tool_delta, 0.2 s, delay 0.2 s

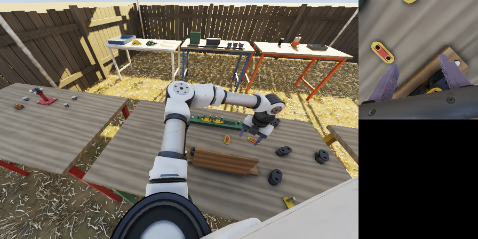R 359 508 369, 1 100 0, 70 -1 -71, 68. Base. Camera 618, 0 71 71, 100 0 0

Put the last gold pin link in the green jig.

R458615506499500538500 B500500500
